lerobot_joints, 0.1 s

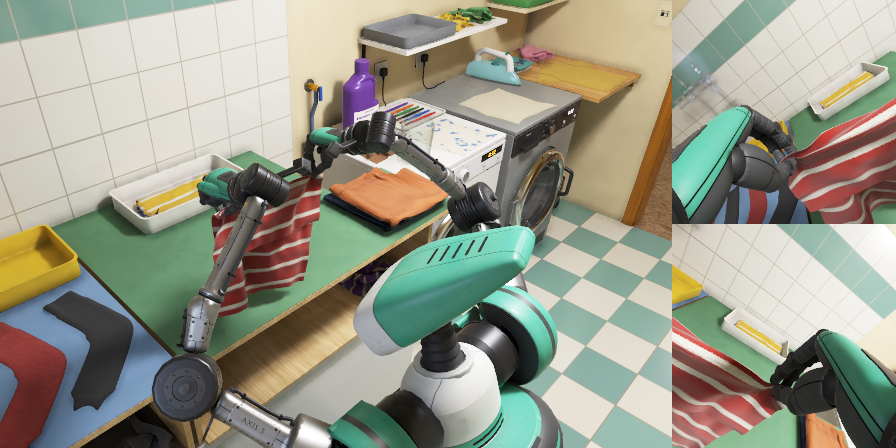R joints 135 40 -62 94 66 -94 49, 588 -144 1207, 40 5 -92, 92 -1 40, 0, tips 14 38 124, 23 49 125, 6 50 124, -10 43 56, -22 42 51. L joints 133 32 -60 92 62 -96 51, 588 91 1209, 41 -6 -91, -91 2 -41, 0, tips 17 -40 123, 24 -55 125, 6 -55 124, -11 -43 56, -22 -42 51. Torso joints 106. Base. Camera -219 598 1791, 58 -59 -55, -71 -70 0
{"right_j1.pos": 134.9, "right_j2.pos": 39.6, "right_j3.pos": -62.1, "right_j4.pos": 94.0, "right_j5.pos": 65.8, "right_j6.pos": -94.4, "right_j7.pos": 48.9, "right_grip.pos": 0, "right_thumb_x.pos": 14.2, "right_thumb_y.pos": 38.3, "right_thumb_z.pos": 124.2, "right_index_x.pos": 22.8, "right_index_y.pos": 49.3, "right_index_z.pos": 125.2, "right_middle_x.pos": 5.7, "right_middle_y.pos": 49.6, "right_middle_z.pos": 124.4, "right_ring_x.pos": -10.0, "right_ring_y.pos": 42.8, "right_ring_z.pos": 55.9, "right_little_x.pos": -21.8, "right_little_y.pos": 41.6, "right_little_z.pos": 50.6, "left_j1.pos": 133.3, "left_j2.pos": 31.7, "left_j3.pos": -59.8, "left_j4.pos": 92.2, "left_j5.pos": 61.7, "left_j6.pos": -96.2, "left_j7.pos": 51.3, "left_grip.pos": 0, "left_thumb_x.pos": 17.4, "left_thumb_y.pos": -40.3, "left_thumb_z.pos": 122.9, "left_index_x.pos": 24.0, "left_index_y.pos": -55.2, "left_index_z.pos": 124.9, "left_middle_x.pos": 5.6, "left_middle_y.pos": -54.8, "left_middle_z.pos": 124.0, "left_ring_x.pos": -10.5, "left_ring_y.pos": -43.3, "left_ring_z.pos": 55.7, "left_little_x.pos": -22.1, "left_little_y.pos": -41.9, "left_little_z.pos": 51.0, "t1.pos": 106.5, "forward.pos": 0.0, "left.pos": 0.0, "turn_left.pos": 0.0}

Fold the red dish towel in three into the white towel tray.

{"right_j1.pos": 135.3, "right_j2.pos": 36.4, "right_j3.pos": -64.3, "right_j4.pos": 86.3, "right_j5.pos": 62.7, "right_j6.pos": -89.6, "right_j7.pos": 45.7, "right_grip.pos": 0, "right_thumb_x.pos": 16.9, "right_thumb_y.pos": 58.0, "right_thumb_z.pos": 116.6, "right_index_x.pos": 20.5, "right_index_y.pos": 40.5, "right_index_z.pos": 121.7, "right_middle_x.pos": 5.2, "right_middle_y.pos": 41.9, "right_middle_z.pos": 120.1, "right_ring_x.pos": -10.1, "right_ring_y.pos": 42.4, "right_ring_z.pos": 56.1, "right_little_x.pos": -21.2, "right_little_y.pos": 41.2, "right_little_z.pos": 50.7, "left_j1.pos": 133.4, "left_j2.pos": 28.4, "left_j3.pos": -60.9, "left_j4.pos": 83.7, "left_j5.pos": 58.9, "left_j6.pos": -91.5, "left_j7.pos": 46.9, "left_grip.pos": 0, "left_thumb_x.pos": 17.2, "left_thumb_y.pos": -55.5, "left_thumb_z.pos": 116.7, "left_index_x.pos": 22.1, "left_index_y.pos": -46.6, "left_index_z.pos": 121.6, "left_middle_x.pos": 5.3, "left_middle_y.pos": -48.3, "left_middle_z.pos": 120.8, "left_ring_x.pos": -10.7, "left_ring_y.pos": -43.5, "left_ring_z.pos": 55.3, "left_little_x.pos": -21.5, "left_little_y.pos": -41.2, "left_little_z.pos": 51.2, "t1.pos": 106.9, "forward.pos": -0.1, "left.pos": 0.0, "turn_left.pos": 0.0}
